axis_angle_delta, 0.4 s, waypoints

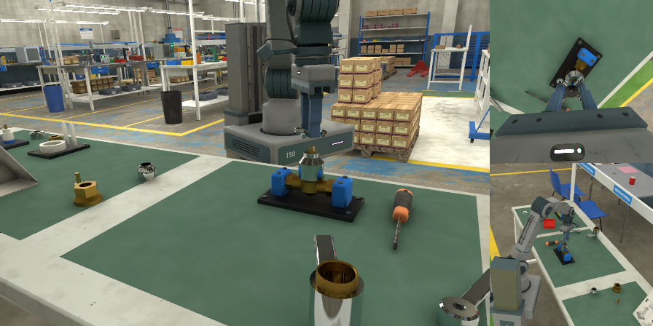R 463 -262 162, 0 0 -100, -92 40 -1, 32. Base. Camera 964 -731 325, -80 51 -32, 54 84 -4

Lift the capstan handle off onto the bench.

position: 4.0 -4.2 -2.8; rotation: 0.01 0.00 -1.00 43.5; gripper: 2.2
base: 0.0 0.0 0.0
